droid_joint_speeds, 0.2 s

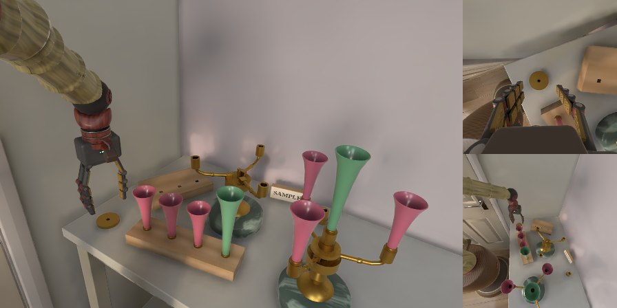R joints -35 -2 36 91 0 55 -38, 452 301 79, 0 0 -100, 96 -28 0, 76. Torso joints 40. Base. Camera 40 -288 579, 77 43 -47, 51 -86 7

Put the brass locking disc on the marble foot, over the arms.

[-0.04, 0.06, 0.06, 0.02, -0.02, -0.11, 0.03, 0.43, 0.000, 0.000, 0.000, 0.00]
